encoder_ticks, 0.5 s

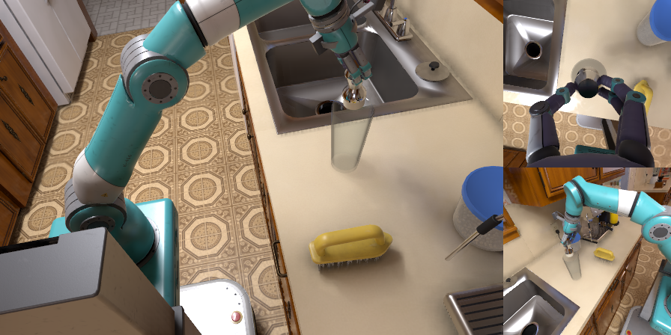R joints 78 33 44 -28 94 62, 170 -519 270, 8 -41 -91, -98 -21 0, 29, tips 0 -22 122, 10 23 123, -10 21 123. Torso joints 554. Camera -362 -289 678, 64 -2 -77, -15 -98 -10
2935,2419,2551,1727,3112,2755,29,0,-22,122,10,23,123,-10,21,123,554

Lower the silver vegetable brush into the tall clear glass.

2937,2466,2583,1743,3082,2766,15,0,-2,115,10,6,118,-10,6,119,554
